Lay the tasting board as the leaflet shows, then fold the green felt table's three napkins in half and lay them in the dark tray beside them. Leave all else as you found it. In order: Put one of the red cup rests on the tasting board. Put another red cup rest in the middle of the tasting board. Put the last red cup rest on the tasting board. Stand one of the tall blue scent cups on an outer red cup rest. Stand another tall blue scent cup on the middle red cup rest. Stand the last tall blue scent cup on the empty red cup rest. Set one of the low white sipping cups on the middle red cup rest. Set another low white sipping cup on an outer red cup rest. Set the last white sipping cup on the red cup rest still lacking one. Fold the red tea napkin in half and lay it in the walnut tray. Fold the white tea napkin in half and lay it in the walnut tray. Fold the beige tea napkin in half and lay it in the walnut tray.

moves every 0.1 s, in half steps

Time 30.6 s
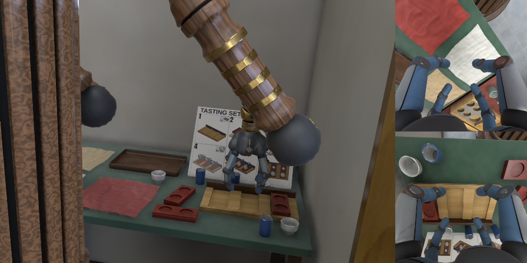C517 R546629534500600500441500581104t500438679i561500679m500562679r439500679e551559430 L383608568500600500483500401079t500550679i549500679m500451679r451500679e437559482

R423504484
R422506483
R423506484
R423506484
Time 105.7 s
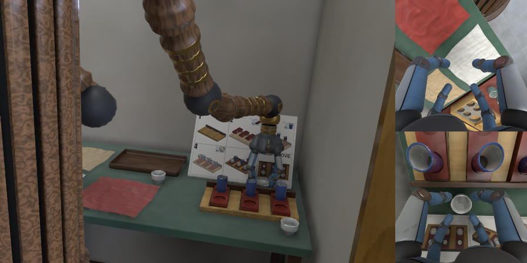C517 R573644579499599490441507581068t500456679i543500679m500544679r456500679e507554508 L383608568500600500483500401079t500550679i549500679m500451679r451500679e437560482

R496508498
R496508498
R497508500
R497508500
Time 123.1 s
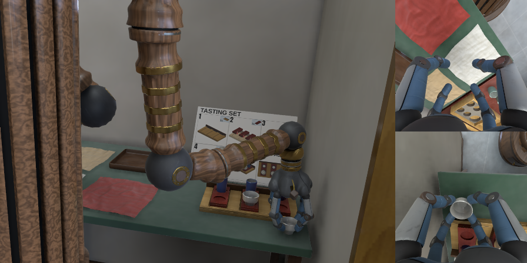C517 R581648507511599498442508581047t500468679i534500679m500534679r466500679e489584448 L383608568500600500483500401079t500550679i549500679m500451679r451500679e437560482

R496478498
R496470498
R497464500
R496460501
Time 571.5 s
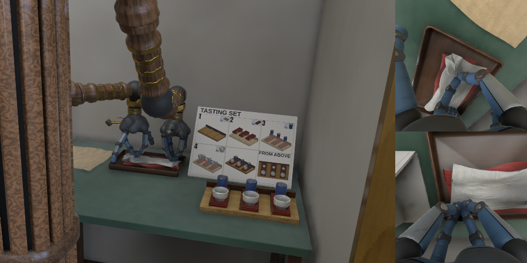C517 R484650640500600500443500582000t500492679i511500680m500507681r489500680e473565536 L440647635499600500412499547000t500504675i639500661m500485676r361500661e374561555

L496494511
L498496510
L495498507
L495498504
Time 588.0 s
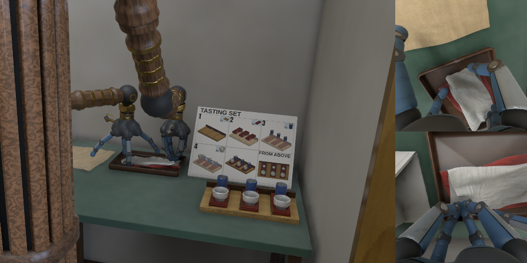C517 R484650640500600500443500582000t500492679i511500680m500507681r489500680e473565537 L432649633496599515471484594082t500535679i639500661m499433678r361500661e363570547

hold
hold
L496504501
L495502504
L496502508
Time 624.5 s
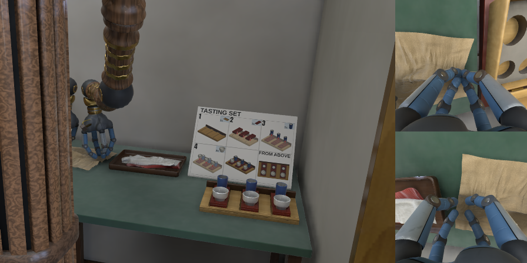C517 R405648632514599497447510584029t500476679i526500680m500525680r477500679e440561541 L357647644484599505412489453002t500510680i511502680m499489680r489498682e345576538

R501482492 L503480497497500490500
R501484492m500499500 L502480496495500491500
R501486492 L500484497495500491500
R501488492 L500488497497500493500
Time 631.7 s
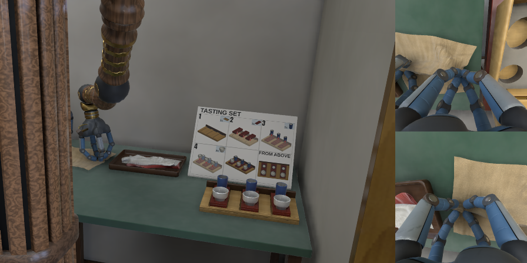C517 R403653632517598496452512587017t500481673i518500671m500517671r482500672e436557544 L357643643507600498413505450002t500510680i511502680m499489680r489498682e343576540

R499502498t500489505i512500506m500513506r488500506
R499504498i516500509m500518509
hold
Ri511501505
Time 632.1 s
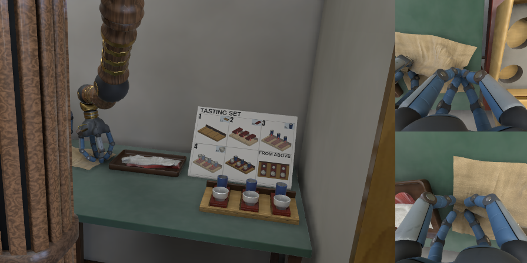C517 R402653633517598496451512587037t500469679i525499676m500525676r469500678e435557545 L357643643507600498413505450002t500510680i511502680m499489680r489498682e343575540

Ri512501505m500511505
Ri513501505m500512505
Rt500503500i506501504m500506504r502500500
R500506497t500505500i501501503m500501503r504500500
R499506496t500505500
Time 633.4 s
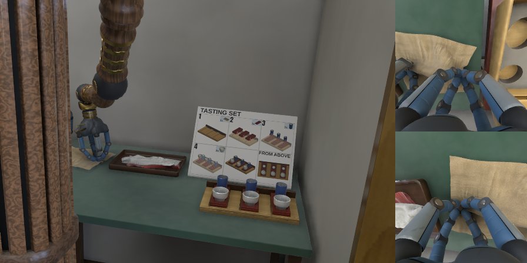C517 R401653633517599496451512587012t500484679i516498678m498516678r482500679e434556546 L357643643507600498413505450002t500510680i511502680m499489680r489498682e343575540

R499504496t500506500i497502501m502497501r505500500
Rt500506500i497502501m502496501r506500500
R499506496t500507499i496502501m502501501r506500500
R499506496t500503498i495502500r508501499
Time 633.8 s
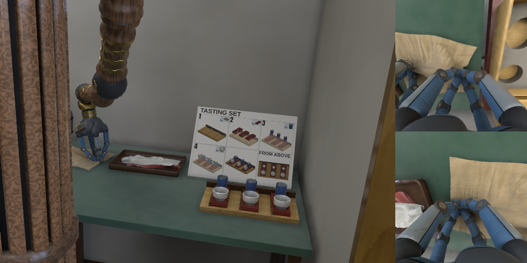C517 R400653634517598496451512587008t500487681i512498679m498514679r484500681e434555546 L357643643507600498413505450002t500510680i511502680m499489680r489498682e343575540

R499506496i494502500r504500498
R500506497i493502500
R500506497i493502501
Ri492503500m501500500
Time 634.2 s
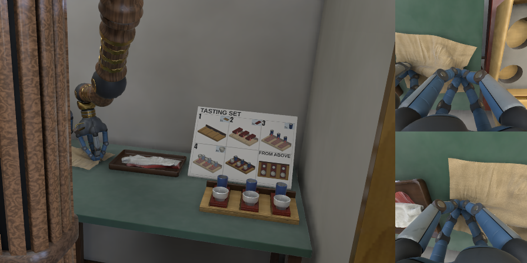C517 R399652634517598496451512587012t500484681i507497681m499516679r486500680e433554547 L357643643507600498413505450002t500510680i511502680m499489680r489498682e343575541

R503506497t500510495i490503493m501491495r512500494
R505506496t500521488i476503481m501476485r526500484
Rt500531480i463503467m501463473r538500472
Rt500531478i460502465m500461471r539500469
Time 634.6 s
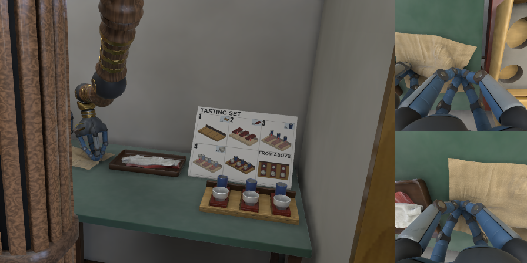C517 R399653634517598496451512587008t500486680i507498680m500514678r490500678e433555546 L357643643507600498413505450002t500510680i511502680m499489680r489498682e343575541

Rm500462471
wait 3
R503498497
R503494497 L500496497
R503488497 L502492496
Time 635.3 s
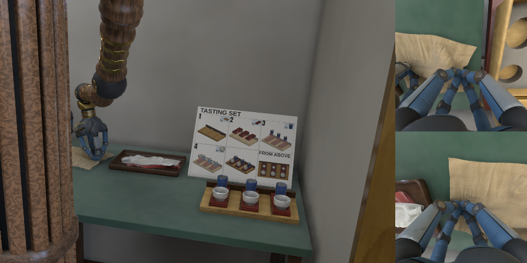C517 R400652634517598496451512587007t500487680i507498680m500514678r491500678e433555546 L357643643507600498413505450002t500510680i511502680m499489680r489498682e343576540

R502482496t500528481i463502470m500465475r534500473 L502490496
R502478496500500503500t500523486i470502478m500472482r527500481 L503488497501498502500
R502476496501498504500t500517490i478502485m500480488r519500487 L503488497
R505474496502498506500t500516490i480502486m500481489r518500488 L503488497501498504500
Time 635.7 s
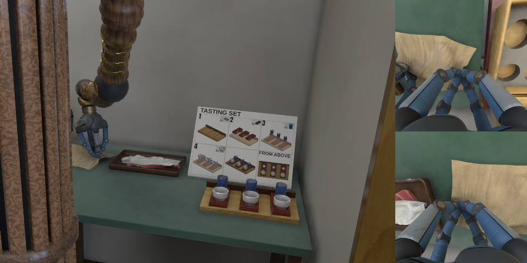C517 R399647633515599496450511586008t500487680i507498680m500514678r490500678e435557544 L357641643506600499414504449002t500510680i511502680m499489680r489498682e343576540

R506474498502498509500 L503488497501498504500
R507476497502498512500t500519488i475502482m500477486r522500485 L503488497501498504500
R506474498503498510500t500516491i479502486m500481489r518499489 L503488497501498504500
R505474496502498509500t500518490i477502485m500479488r520499487 L503488497
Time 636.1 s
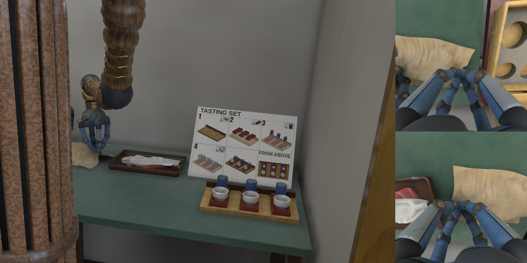C517 R400642633507600498449505586008t500486680i508498680m500514678r490501678e439561540 L357639643502600499415502448002t500510680i511502680m499489680r489498682e343576540

R505474496502498509500t500517491i479502486m500481489r518499489 L503488497500498503500
R505478496502498509500t500516491 L500490497501498504500
R505482496502498509500 L502490499
R506486498 L503492497
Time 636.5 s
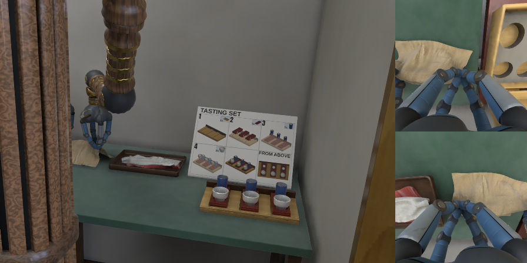C517 R401638633501600500447501585008t500487680i508498680m500514678r490501678e442564537 L357637643500600500415500447002t500510680i511502680m499489680r489498682e344576540

R504490499501500504500
hold
R502498496500500500500
R502498496 L500496497501498502500
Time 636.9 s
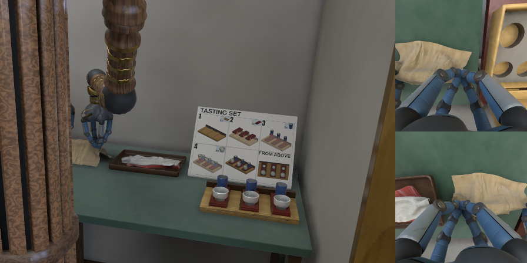C517 R401637633500600500447500585008t500487680i508498680m500514678r490501678e443564537 L357637643500600500415500447002t500510680i511502680m499489680r489498682e344576540

hold
L503498497500500500500
hold
hold
L500498497
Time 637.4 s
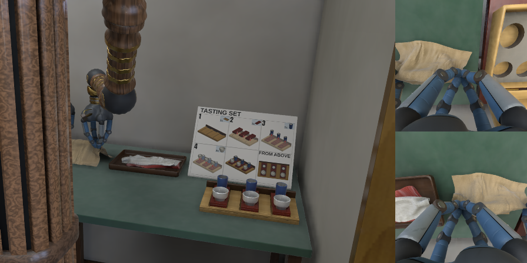C517 R401637633500600500447500585008t500487680i508498680m500514678r490501678e443564537 L357637643500600500415500447002t500510680i511502680m499489680r489498682e344576540

R500494497 L500494497
R500488497503500500500 L500488497
R503480497 L500480497503500500500
R505474496504500499500 L500472497504500499500
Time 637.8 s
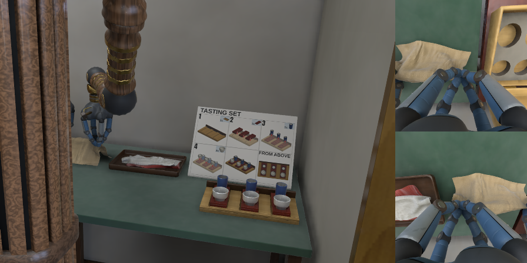C517 R401634633500600501447499585008t500487680i508498680m500514678r490501678e443565536 L357634643500600501415501447002t500510680i511502680m499489680r489498682e344576539

R503464497506498498500 L500464497504500499500
R503456497506498498500 L500456497507498499500
R504450499507500499500 L502454499507498499500
R507452499507500499500t500518490i477502485m500479488r520499487 L506454498507500499500t500482489i476498485m501524485r526502482
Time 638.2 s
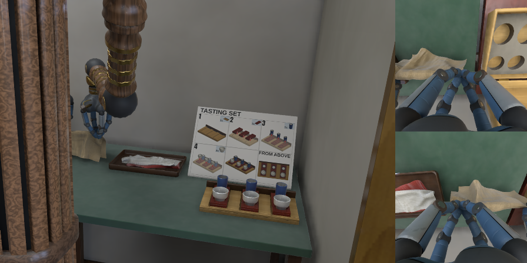C517 R402625633501600507446495584008t500487680i508498680m500514678r490501678e444566534 L357625643501600506416504446002t500510680i511502680m499489680r489498682e344577538

R516456500506498498500 L514454502507500499500t500483490i477498486r526502483
R525460503506498498500t500517490i478502485m500480488 L525460503507498499500t500482489i476498485
R537468504507500499500t500516490i479502486m500481489r518499488 L534468504506498498500t500484491i478498487m501522487r524502485
R543478506509498498500 L542478505507500497500
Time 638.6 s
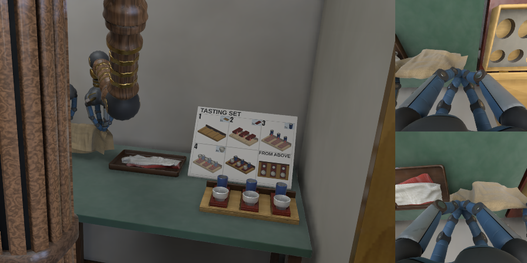C517 R408617635502599512446491583008t500487680i508498680m500514679r491501678e446568532 L363617645502599512416508446002t500510680i511502680m499489680r489498681e345577537

R546488507509498498500 L545488505509500498500
R548494505506500498500t500516491r518499489 L548494505507498499500t500484490
R547494508506500498500 L548494505507498499500
R547496508506500498500 L548496505506500498500
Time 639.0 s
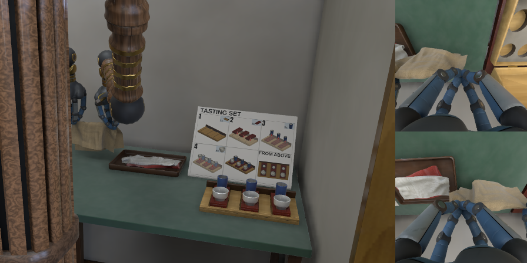C517 R418616637503598517445488582008t500487680i508498680m500514679r491501678e450570530 L373616646503599517417512446002t500510680i511502680m499489680r489498681e347577537

R549498507506500498500 L548496505506500498500
R549498507506498498500 L546496507506500498500
R547496508507498499500 L548496505506500498500
R547496508507500499500 L548496505507498499500
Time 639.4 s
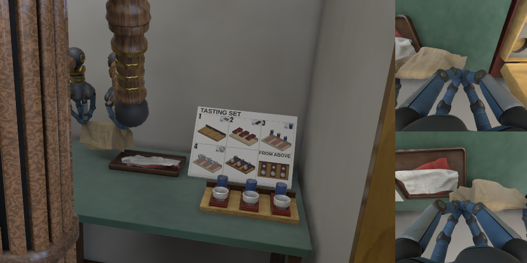C517 R428615640504598522444484581008t500487680i508498680m500514679r491501678e454572527 L383616649504598521417515446002t500510680i511502680m499489680r489498681e350576538

R548496505506500498500 L548496505507498499500
R548496505506500498500 L547496504506500498500
R547496508506500498500 L546496507506500498500
R547496508506500498500 L546496507506500498500
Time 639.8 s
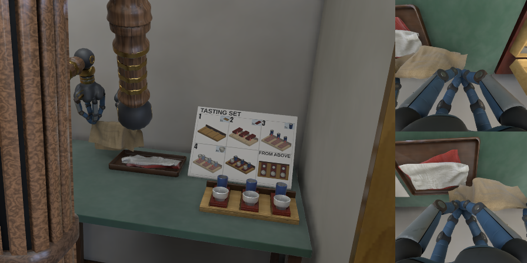C517 R439615642505597526443482580008t500487680i508498680m500514679r491501678e457573525 L394615651505597525418518446002t500510680i511502680m499489680r489499681e352575539

R549496507506498498500 L546496507506500498500
R548498505507498499500 L545496505507500499500
R546498507507500499500 L547496504507498499500
R546496507506500498500 L545496505506498498500
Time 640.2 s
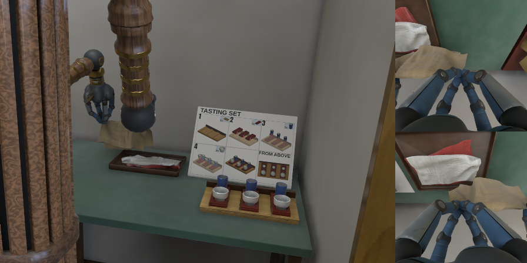C517 R449615644505595530443478579008t500487680i508498680m500514679r491501678e460574523 L404615652505595529418521446002t500510680i511502680m499489680r489499681e355574541

R547496508506500498500 L546496507506500498500
R546498509507500499500 L546498509509500498500
R546498509507500499500 L545500508
R546498509506498498500 L546500507506500498500
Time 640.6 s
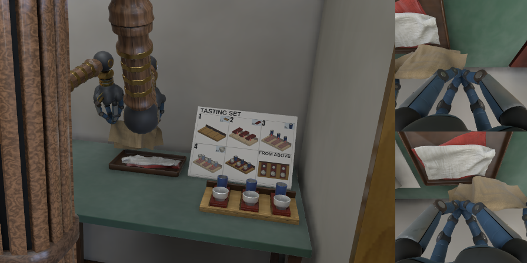C517 R459614647506594534442475578008t500487680i508498680m500514679r491501678e462575522 L414615655506594533419524447002t500510680i511502680m499489680r489499681e359573543

R546500509506498498500 L545498508506500498500
R546502512506500498500 L545500508506498498500
R546502512506500498500 L544502511506498498500i478498486
R546502512506500498500 L543504512506500498500
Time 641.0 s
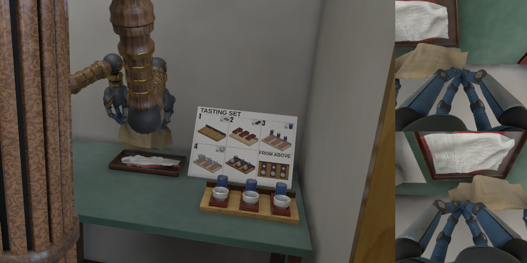C517 R470615650507592538441473576008t500487680i508498680m500514679r491501678e465574521 L424616658506593537419527447002t500510680i511502680m499489680r489499681e363571545

R543502512506500498500 L544502511506500498500t500482489i476498485m501524485r526501483
R543502512507500499500 L543502509506500498500t500479487i472498481m501528482r530501479
R542502510507498499500 L540502509506500498500t500476485i468498478m501531478r534501476
R536502510506498498500 L535500508506500498500t500481489i475498484m501525484r527501482
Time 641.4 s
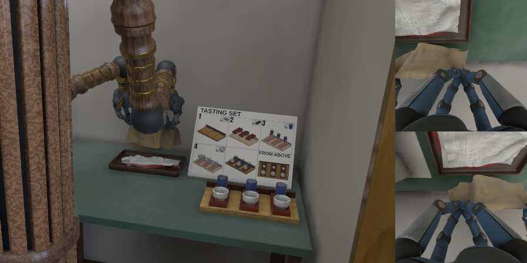C517 R479616653507591542440470574008t500487680i508498680m500514679r491501678e468574521 L434616660507591541420530448002t500510680i511502680m499489680r489498681e367568548

R529500507 L528500506506498498500t500481488i474498483r528501481
R521500507503500497500 L518500503t500484491i478498487m501522487r524502485
R512500503 L511500501t500484490i478498486
hold
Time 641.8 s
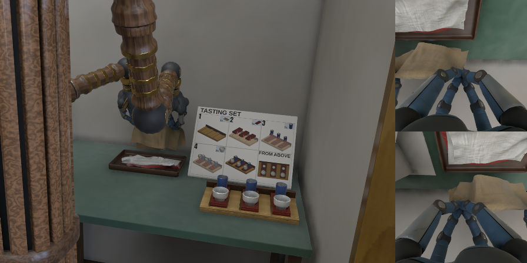C517 R483617655508590543440470574008t500487680i508498680m500514679r491501678e469574522 L438617662507590543420531448002t500510680i512502680m499489680r489499681e369567549

hold
hold
hold
hold
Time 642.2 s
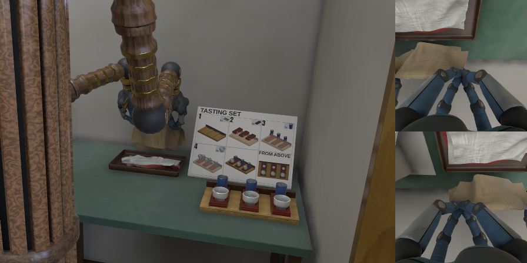C517 R483617655508590543440470574008t500487680i508498680m500514679r491501678e469574522 L438617662508590543420531448002t500510680i511502680m499489680r489499681e369567549

hold
hold
R494496499501500502500 L494498499
hold
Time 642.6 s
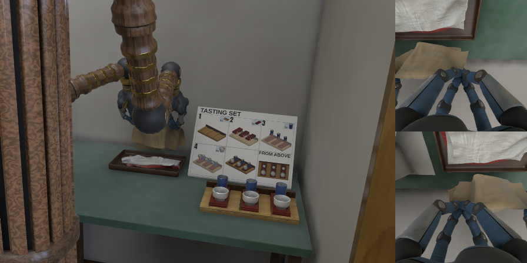C517 R483617655507590544440469574008t500487680i508498680m500514679r491501678e469574522 L437617662508590543420531448002t500510680i511502680m499489680r489499681e369567549

R496498498500500500500
hold
hold
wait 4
R498498501 L498498501503500500500
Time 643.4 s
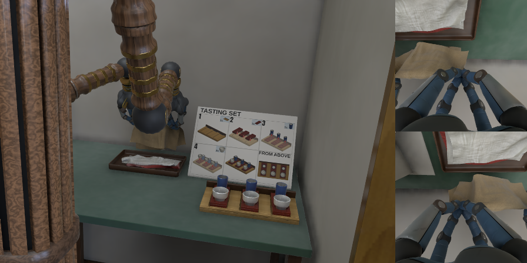C517 R483617655507590543440469574008t500487680i508498680m500514679r491501678e469574522 L437617662508590543420531448002t500510680i511502680m499489680r489499681e369567549

R499498506502500499500 L499498506
R502498512504500499500 L499500511504500499500
R503500516 L501500517
R504502517504500499500 L502502519504500499500
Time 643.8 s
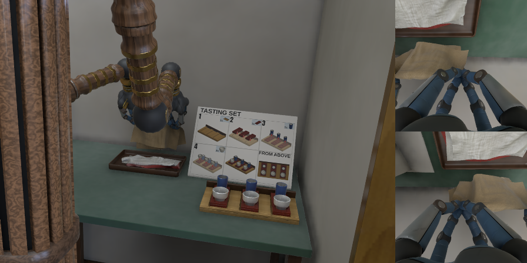C517 R483617657508589545440468573008t500487680i508498680m500514679r491501678e469573523 L437617665508589545420533449002t500511680i511502680m499489680r489499681e369566550

R503502520506500498500 L502502522506500498500
R503504520507500499500 L502504522509500498500
R502508519507500499500 L501508517509500498500t500482489i476498484m501524485r526501483
R502516509506500498500t500518489i477502484m500479487r520499487 L501514507t500483490i477498486m501522486r525501484
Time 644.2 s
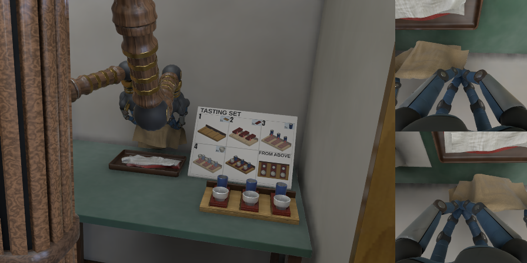C517 R484619663508587549440465572008t500487680i508498680m500514679r491501678e469572525 L438619670509587549421536451002t500510680i511502680m499489680r489499681e370565551

R499520498t500516491i479502486m500481489r518499489 L497522497504500499500i478498486r524501484
R497522490503500500500 L495522491
R496520485503500500500 L496522485
R496520483 L495520481m501522487r524501485
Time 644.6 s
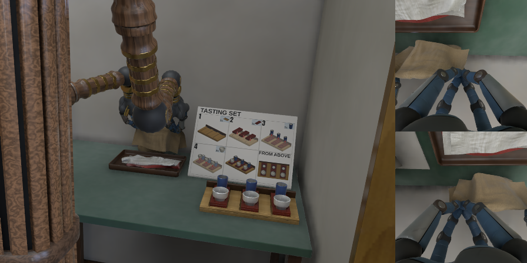C517 R484624662509586550440464571008t500487680i508498680m500514679r491501678e469574522 L438624669509586551421537451002t500510680i511502680m499489680r489499681e369567549

R497518480 L494518479
R495516478 L495516481
R494516477 L494516479
R494514477 L494514477
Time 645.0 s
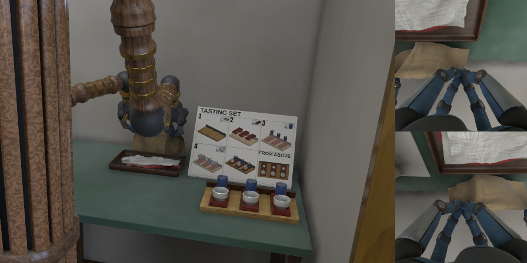C517 R483628657509586551440464571008t500487680i508498680m500514679r491501678e468576517 L437628664509586551421537451002t500510680i511502680m499489680r489499681e367569546

R496510475 L493510475
R494508474 L493508472
R493506472 L493506472
R493504472 L494506474
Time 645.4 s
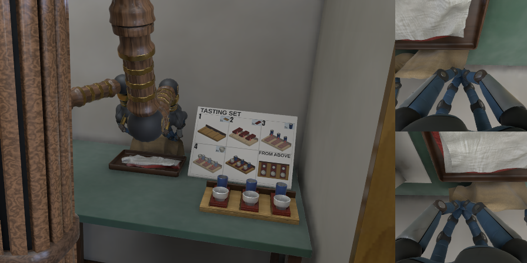C517 R482630652509586551440464571008t500487680i508498680m500514679r491501678e467578512 L437630659509586551421537451002t500510680i511502680m499489680r489499681e365572541

R495504471 L494506474
R496504473497500500500 L493504475
R494504474 L492504473498500501500
R494502474 L493504472
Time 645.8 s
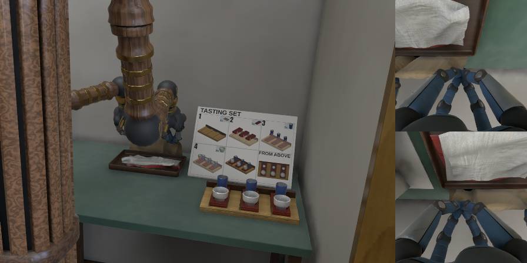C517 R481631646509586550440465572008t500487680i508498680m500514679r491501678e466580507 L435631653509586550421537451002t500510680i511502680m499489680r489499681e363574537

R494504474 L493504472
R496504475 L493506475
R497502480 L495502481
R496502483 L496502485
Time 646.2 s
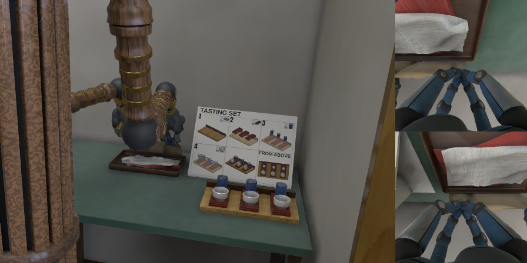C517 R481632641509586550440465572008t500487680i508498680m500514679r491501678e465581503 L435632648509586550421536451002t500510680i511502680m499489680r489499681e362576533

R497502490 L496502488
R498498494 L496500495499500498500
R497498497
L497496500500500500500
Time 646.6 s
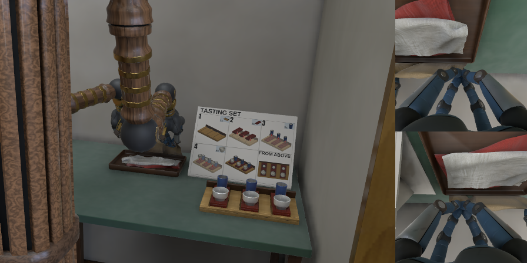C517 R480633640509586550440465572008t500487680i508498680m500514679r491501678e464582501 L434633647509586550421537451002t500510680i511502680m499489680r489499681e361577532

hold
hold
hold
R499498496 L496500495
R498500491 L497500493
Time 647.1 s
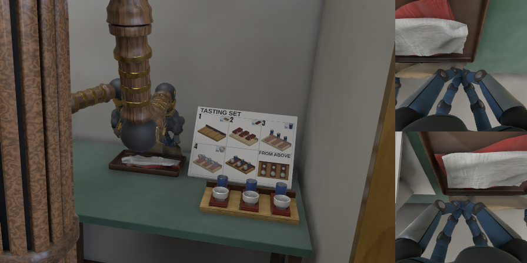C517 R480633640509586549440465572008t500487680i508498680m500514679r491501678e464582501 L434633647509586550421536451002t500510680i511502680m499489680r489499681e361577532

R497502487 L496502488
R496502485 L496502485
R496502483 L495504481
R497504480 L494504479
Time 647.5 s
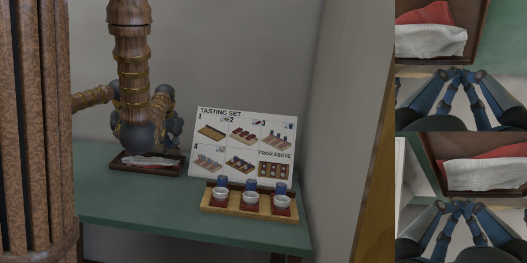C517 R480634637509586549440465572008t500487680i508498680m500514679r491501678e463582498 L434634644509586550421536451002t500510680i511502680m499489680r489499681e360578529

R495504478 L494504479
R495504478 L494504479
R495504478 L494504477498500501500
R495504478 L494504477
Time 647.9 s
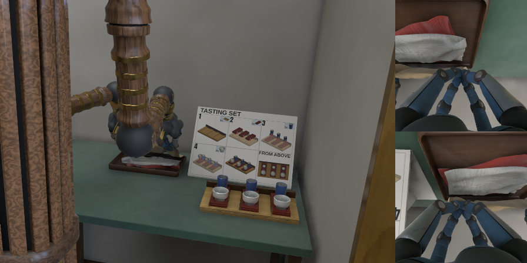C517 R479635633509586550440465572008t500487680i508498680m500514679r491501678e462583494 L433635640509587549421536451002t500510680i511502680m499489680r489499681e359579526

R495506478 L494506479
R495506478498500501500 L494508479
R495506481 L495506478
R495508481t500517489i477502484m500479487r520499487 L495506478
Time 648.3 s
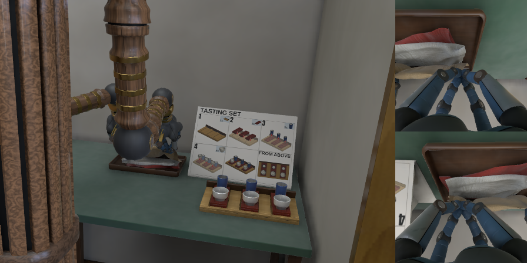C517 R478637628508587549440465572008t500487680i508498680m500514679r491501678e461584490 L432637635509587549421536451002t500510680i511502680m499489680r489499681e357580522

R495508478t500516491i479502487m500481489r518499489 L495508481
R495506478 L495508481
R495506481i479502486 L495508478
R495508481 L495508478
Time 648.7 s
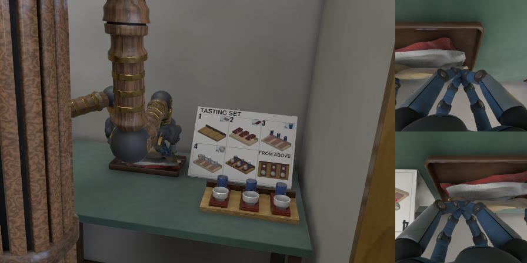C517 R478639624508587549440465572008t500487680i508498680m500514679r491501678e460585486 L431639631509587549421536451002t500510680i511502680m499489680r489499681e356582519

R497508480 L495508481
R497510480 L495510481
R495510481 L495512481
R495512481 L496512483
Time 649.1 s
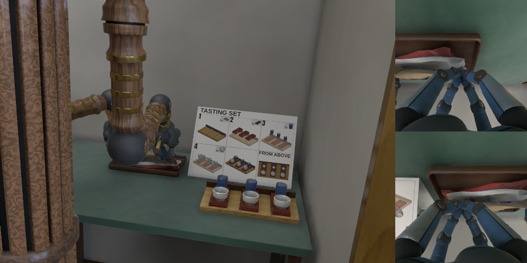C517 R477641620508587549440465572008t500487680i508498680m500514679r491501678e459585482 L431641627509587549421536451002t500510680i511502680m499489680r489499681e354582516

R496512483 L495512484
R497512484 L495512484
R496510485 L495512484
R497510487 L497510487
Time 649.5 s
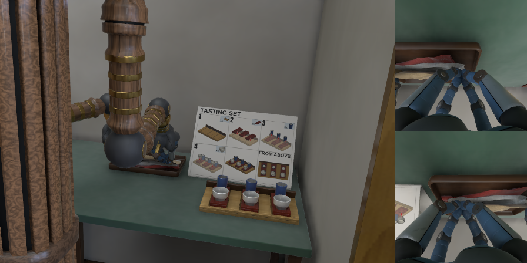C517 R476644617508587549440465572008t500487680i508498680m500514679r491501678e458585479 L430644624509587549421536451002t500510680i511502680m499489680r489499681e353583513

R497506490 L497506490
R498504491 L497504493
hold
hold
